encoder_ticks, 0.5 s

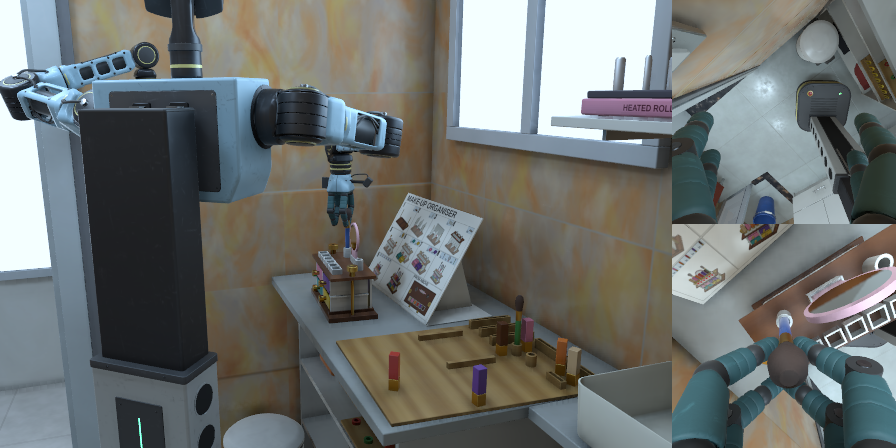R joints 78 22 -86 65 -99 86 40, 566 -126 221, -2 -1 -100, -100 -6 2, 8, tips 18 -10 130, 19 14 130, -19 5 130, -19 -6 130. L joints 148 82 -122 122 110 -107 131, 353 336 450, 0 0 -100, 0 -100 0, 112, tips 19 66 131, 19 -66 131, -19 -66 131, -19 66 131. Torso joints 859. Base. Camera -952 -696 568, 91 35 -21, 36 -93 -1
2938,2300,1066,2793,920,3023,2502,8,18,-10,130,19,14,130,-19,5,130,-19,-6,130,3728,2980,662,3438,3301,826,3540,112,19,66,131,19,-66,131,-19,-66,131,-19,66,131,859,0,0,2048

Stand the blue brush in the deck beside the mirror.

2932,2298,1063,2789,917,3016,2499,10,18,-12,130,19,16,130,-19,7,130,-19,-8,130,3727,2979,662,3437,3301,827,3540,112,19,66,131,19,-66,131,-19,-66,131,-19,66,131,859,0,0,2048
